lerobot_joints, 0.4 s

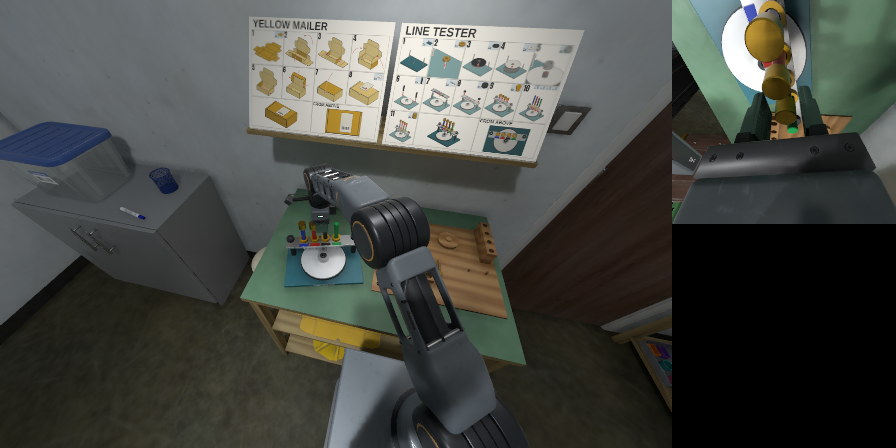R joints -37 50 66 0 64 -68, 523 348 182, -1 0 -100, 97 25 -1, 36. Torso joints 548. Base. Camera 17 184 774, 65 15 -74, 22 -98 0
{"j1.pos": -36.8, "j2.pos": 49.8, "j3.pos": 66.3, "j4.pos": 0.2, "j5.pos": 64.2, "j6.pos": -67.7, "grip.pos": 39, "t1.pos": 547.6, "forward.pos": 0.0, "left.pos": 0.0, "turn_left.pos": 0.0}

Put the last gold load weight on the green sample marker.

{"j1.pos": -36.5, "j2.pos": 47.9, "j3.pos": 66.1, "j4.pos": 0.4, "j5.pos": 66.3, "j6.pos": -68.1, "grip.pos": 39, "t1.pos": 547.6, "forward.pos": 0.0, "left.pos": 0.0, "turn_left.pos": 0.0}
